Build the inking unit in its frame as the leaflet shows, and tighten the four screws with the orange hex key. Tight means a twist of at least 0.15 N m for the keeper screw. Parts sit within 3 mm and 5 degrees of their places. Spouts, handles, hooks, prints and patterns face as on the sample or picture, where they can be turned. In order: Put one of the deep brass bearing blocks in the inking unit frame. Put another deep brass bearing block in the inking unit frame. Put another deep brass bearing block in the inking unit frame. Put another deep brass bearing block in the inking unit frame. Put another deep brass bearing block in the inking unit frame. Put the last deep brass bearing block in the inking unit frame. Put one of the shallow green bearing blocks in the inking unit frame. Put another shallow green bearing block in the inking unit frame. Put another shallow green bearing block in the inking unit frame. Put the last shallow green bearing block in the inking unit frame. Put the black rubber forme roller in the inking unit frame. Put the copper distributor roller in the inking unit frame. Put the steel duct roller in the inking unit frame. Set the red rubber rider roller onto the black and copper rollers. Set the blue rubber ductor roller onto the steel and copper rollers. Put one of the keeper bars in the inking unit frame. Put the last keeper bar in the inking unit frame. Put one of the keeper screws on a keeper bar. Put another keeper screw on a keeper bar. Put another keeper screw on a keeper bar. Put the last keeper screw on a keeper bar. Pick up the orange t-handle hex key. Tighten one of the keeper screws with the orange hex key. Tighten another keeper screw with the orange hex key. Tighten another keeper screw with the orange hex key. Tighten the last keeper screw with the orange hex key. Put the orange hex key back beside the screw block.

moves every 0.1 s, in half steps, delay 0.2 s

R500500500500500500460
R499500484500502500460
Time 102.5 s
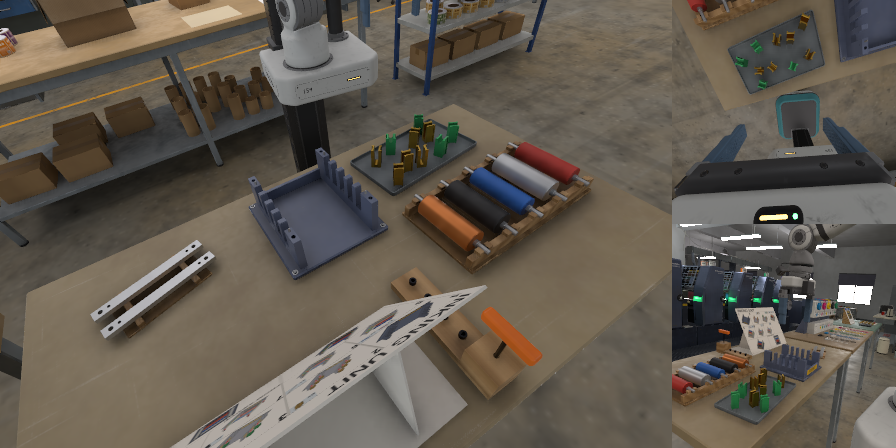C547 R525564462501600500407500464110e470468528

R500500462500504500460
R499500432500506500460
R500500408500510500460
R499500394500512500460
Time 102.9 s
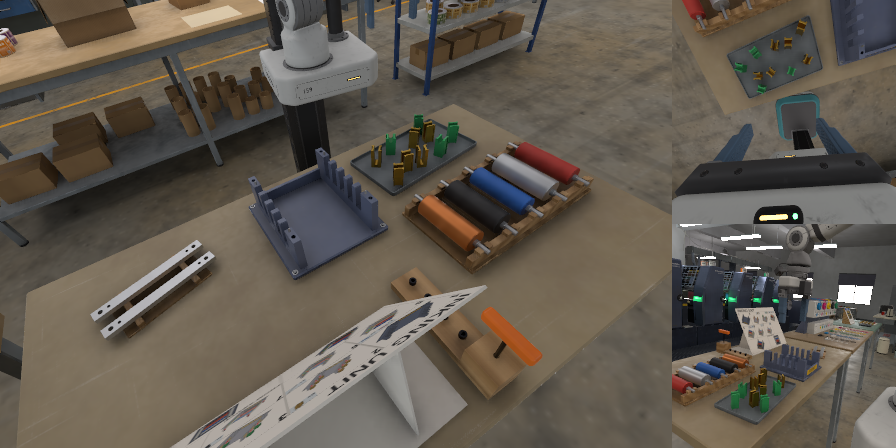C547 R525564454501600500406500466081e474469523

R498500391500512500463
R499506394500512500500
R501516394499512502500
R500538405497512501500
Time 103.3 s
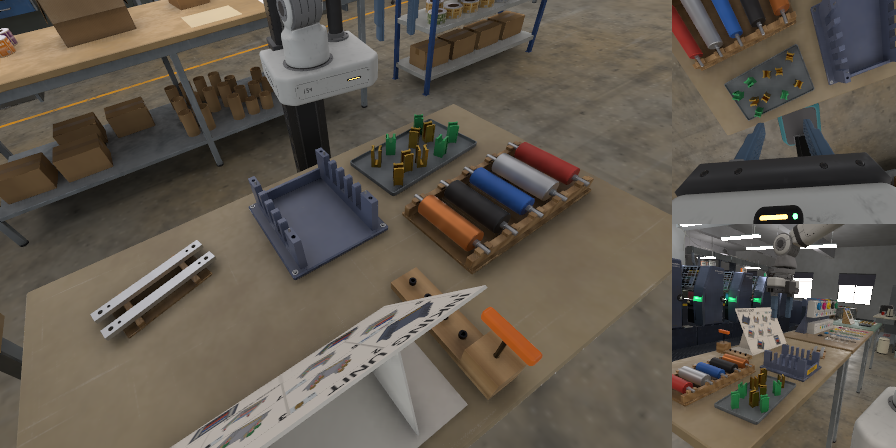C547 R525565431501600501403501475045e481473506

R498564420498512499500
R499584441498512499500
R500598457500512500500
R501604471500510500500
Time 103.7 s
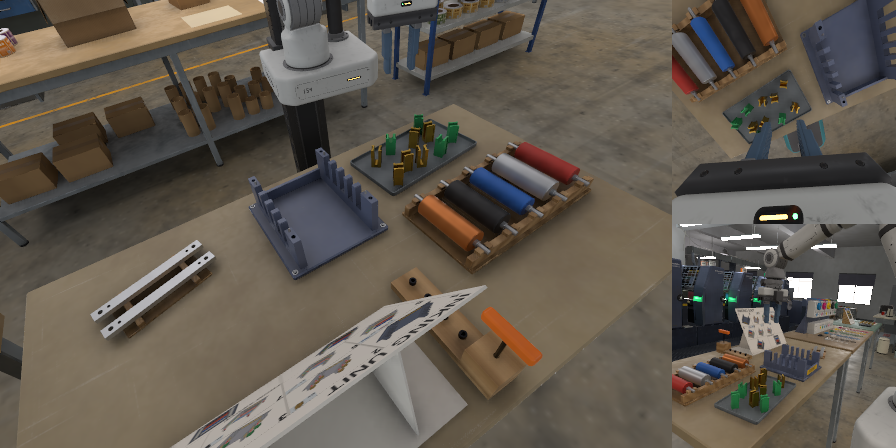C547 R524578413500600500401501484035e487481490

R500606478497512501500
R498606486497512501500
R500606491500512500500
R501596494500510500500
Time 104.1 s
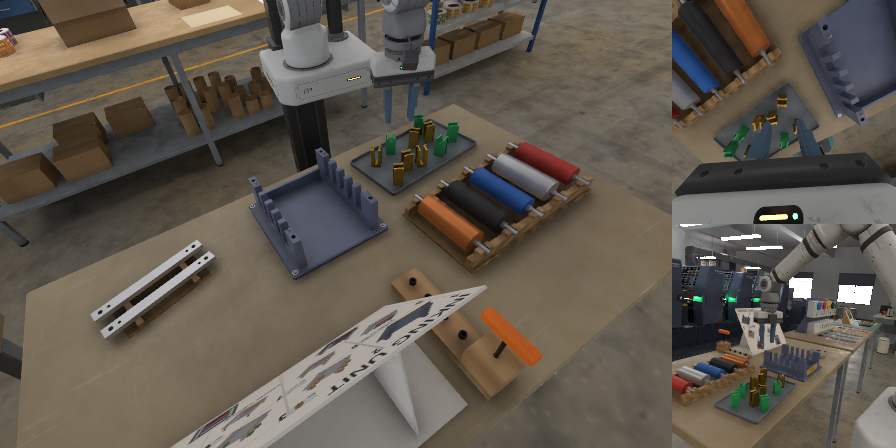C547 R524601407500600500400500493035e492490478

R502580496498508499500
R500554500498506499500
R499530502
R499514502500502500500
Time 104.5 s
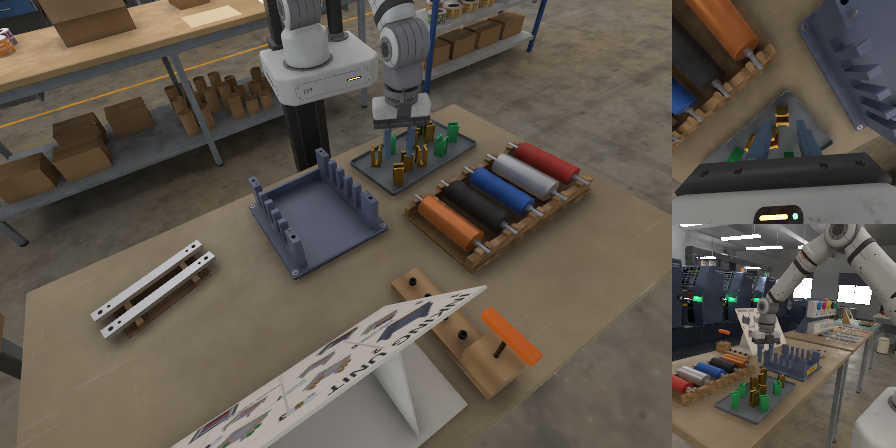C547 R525619406500600500400500499035e495497470

R500508500
hold
hold
hold
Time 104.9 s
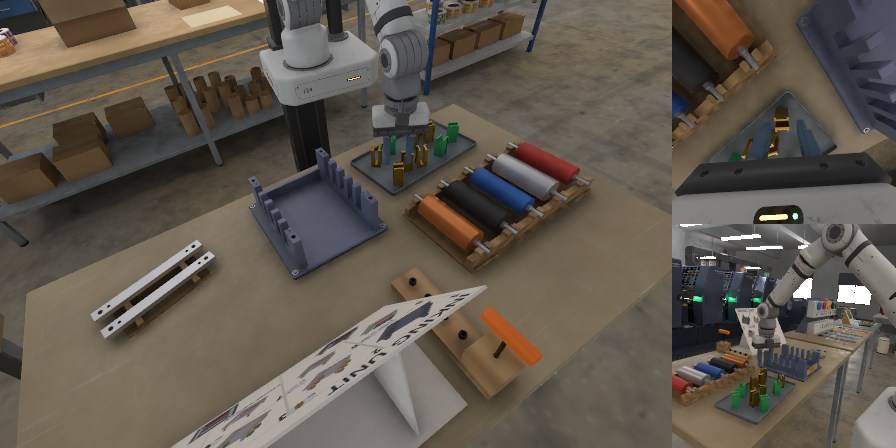C547 R525621406500600500400500500035e496499469

R504512505500504500500
R507526508500506500500
R505542507
R501548503
R498544499
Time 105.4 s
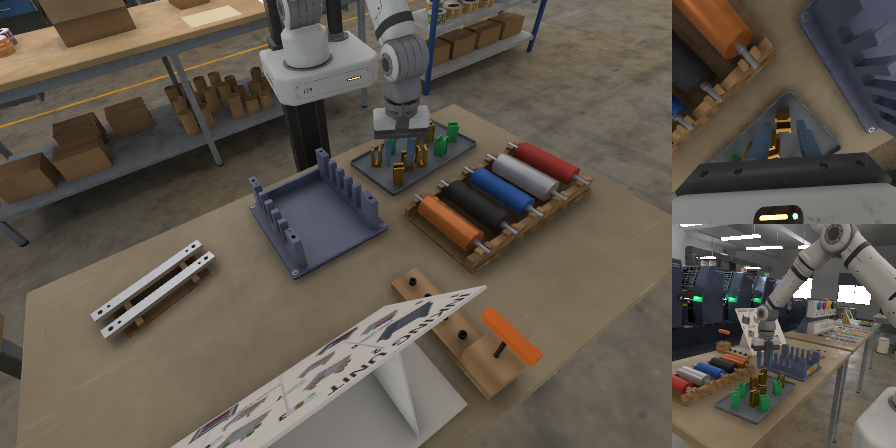C547 R526625408500600500400500503035e497501467

R498532499
R500516500
hold
hold
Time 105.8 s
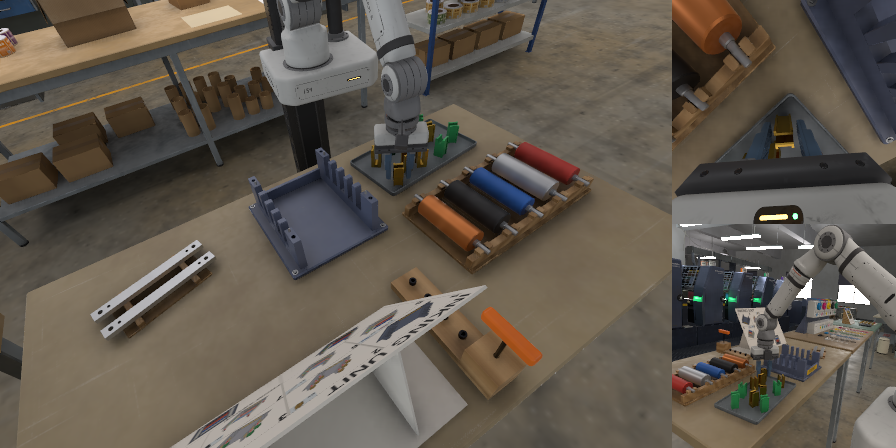C547 R525634408500600500400500503035e499505464

R499500502500500500465
hold
hold
hold
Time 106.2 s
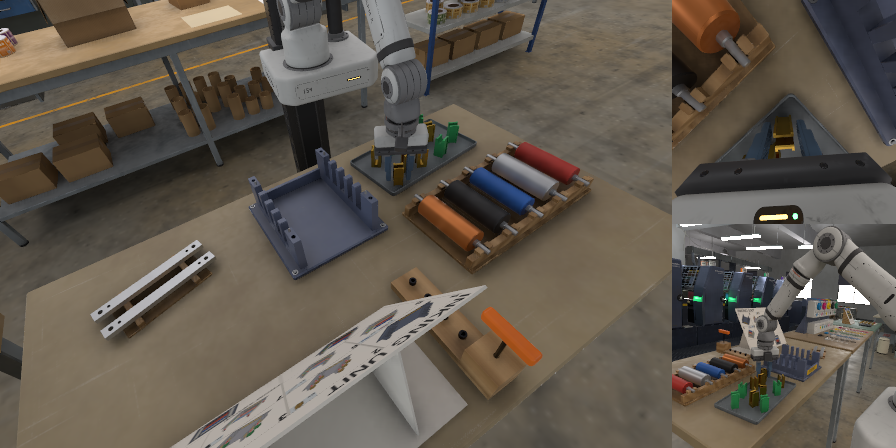C547 R525634408500600500400500503028e499505464

hold
hold
R500496500
R500478500
R500456500
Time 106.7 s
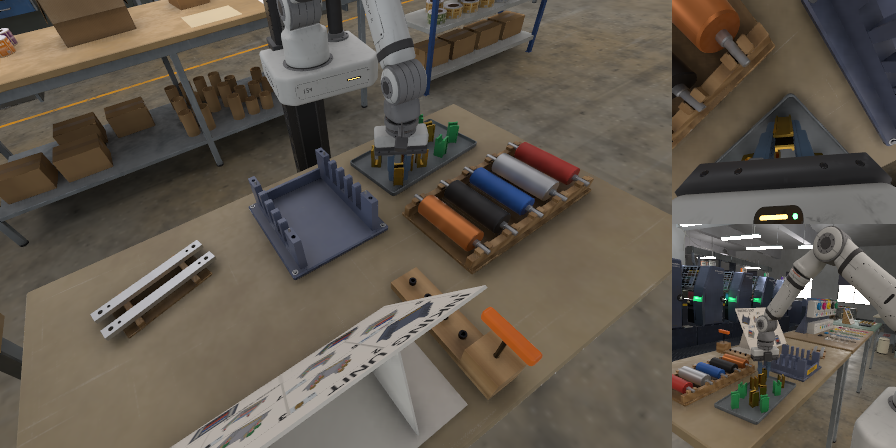C547 R525634408500600500400500503022e499505464

R500438500
R498428499
R494416495500494500500
R484408487500486500500
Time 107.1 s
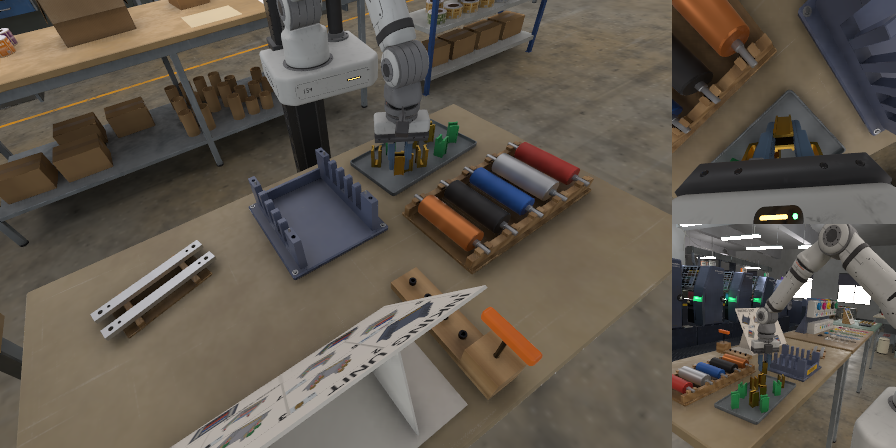C547 R525621407500600500400500503022e496499469

R466414471500480500500
R447432455500480500500
R432456440502480501500
R424476434502480501500
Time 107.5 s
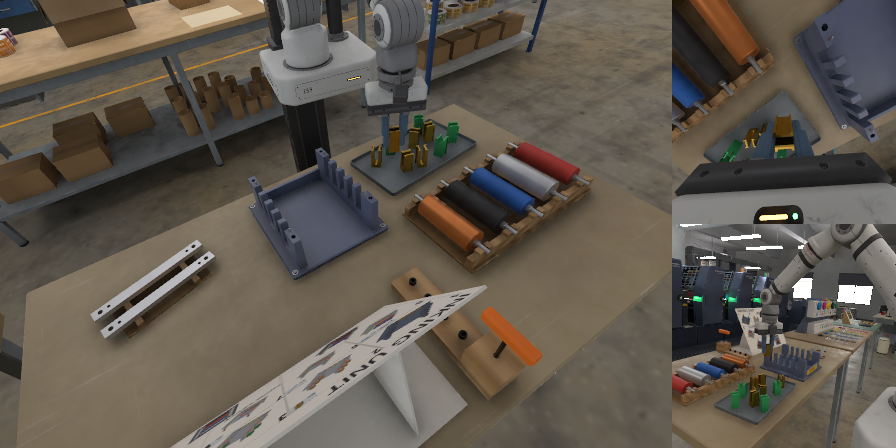C547 R518604401500600500400500490022e489492473

R421490430500480500500
R420498432498480499500
R420500432500480500500
R421500430499480502500
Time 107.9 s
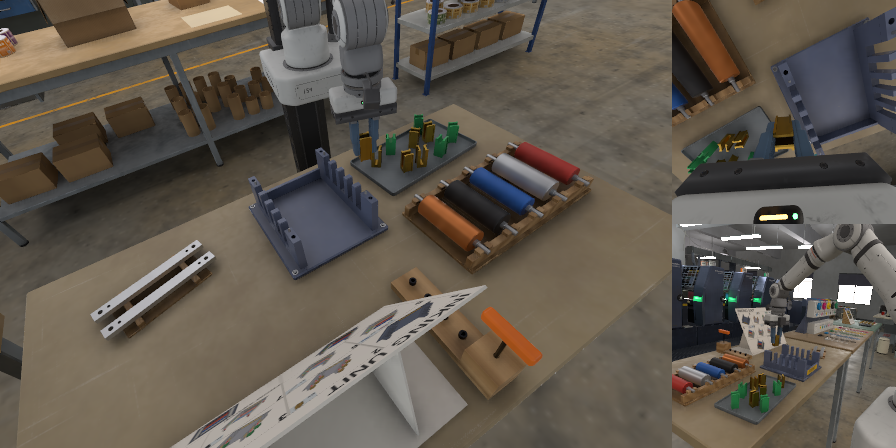C547 R501600386501600500403501475022e482497466

R421500430499480502500
R420498432500480500500
R419500431498480499500
R422502433498480499500
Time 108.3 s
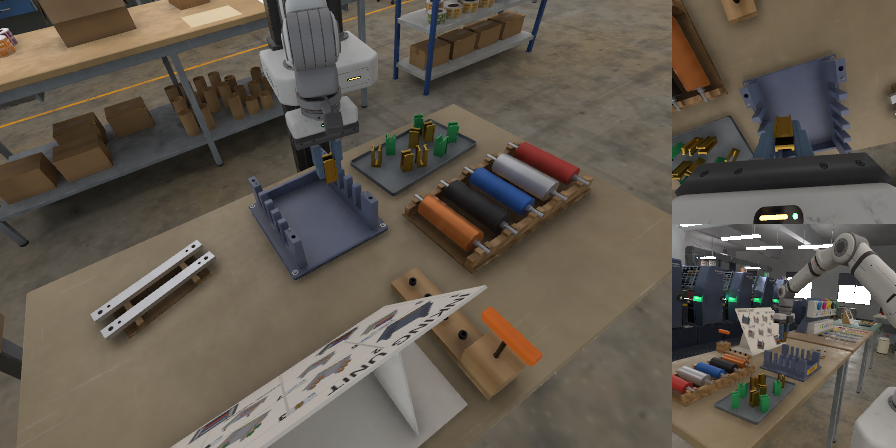C547 R484600371500600501408500460022e474506456

R436504442499484502500
R451506456499488502500
R469508473500492500500
R482506486498496499500
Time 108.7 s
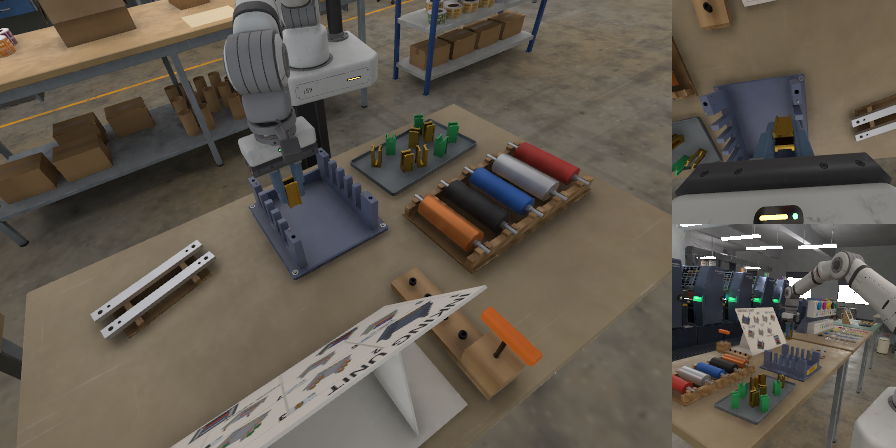C547 R469602359500600501414500449022e467517448

R494504495
R498502499500498500500
hold
R500500500
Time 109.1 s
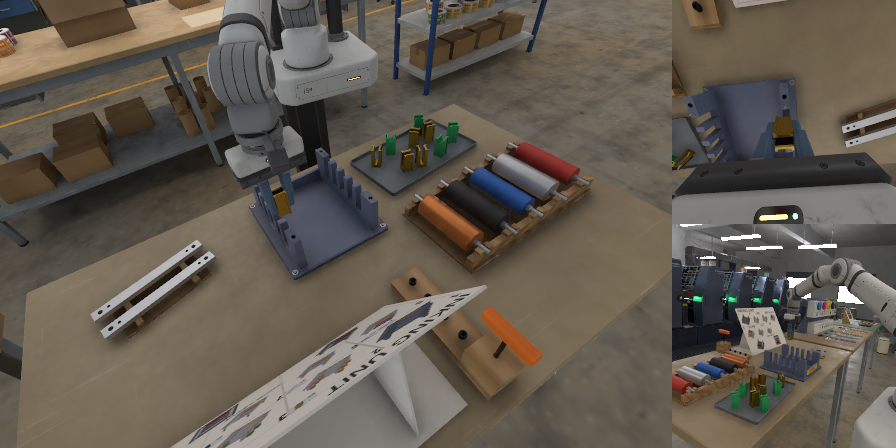C547 R467603357500600500415500447022e466520447

hold
hold
R497516501
R495530502
R495534502
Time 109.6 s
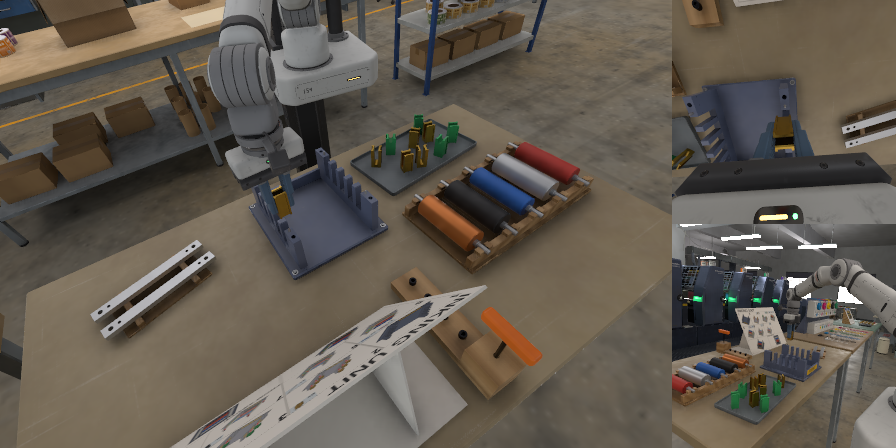C547 R467604357500600500416500446022e466520446

R497526501
R497520501
R498516499
R500518500
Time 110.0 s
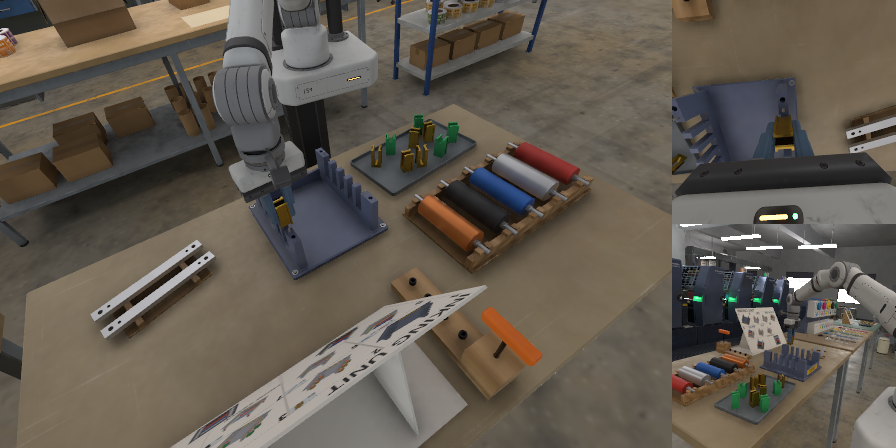C547 R466611357500600500415500447022e465522445

R500520500
R500532500499500502500
R500540500
R500542500
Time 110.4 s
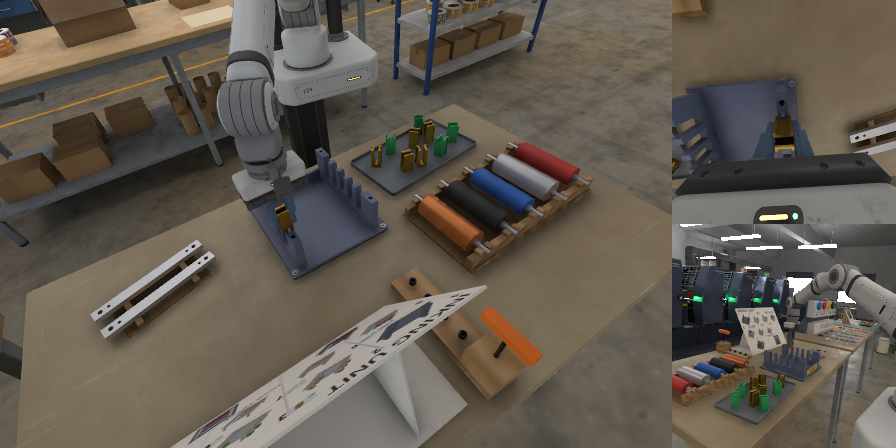C547 R466616357500600500415500447022e465524444

R500534500
R500524500
R500516500
R500508500
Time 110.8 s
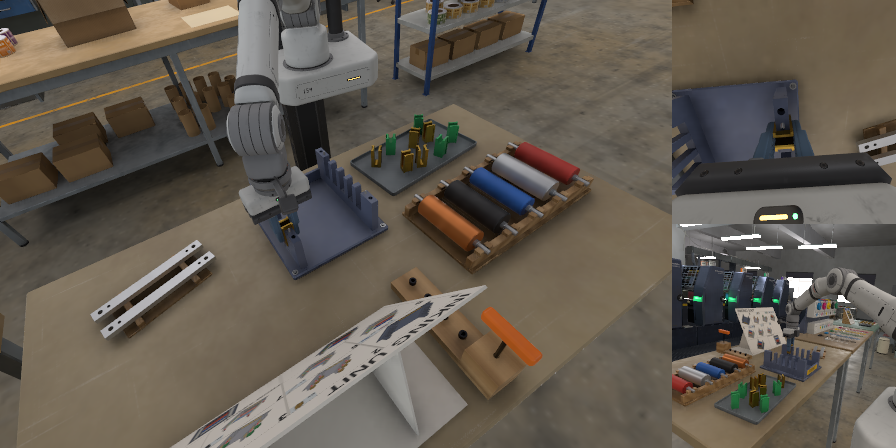C547 R466624357500600500415500447022e466528442

hold
hold
R500500500500500500511
hold
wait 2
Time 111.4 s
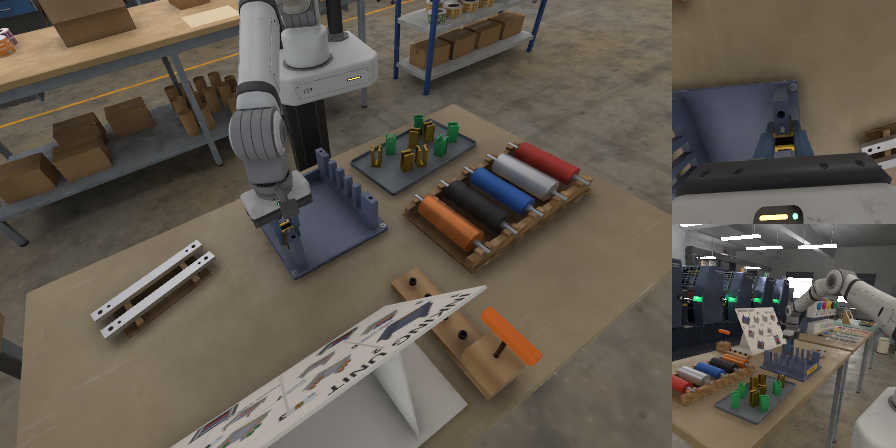C547 R466625357500600500415500447022e465528442

hold
hold
R500488500
R500466500
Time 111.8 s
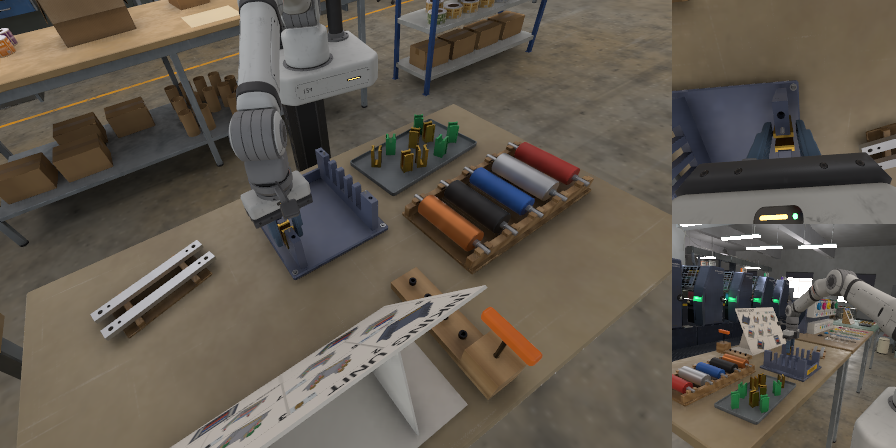C547 R466625357500600500415500447033e466528442

R501442503500498500500
R503424508500492500500
R518428527500486500500
R539452559500480500500
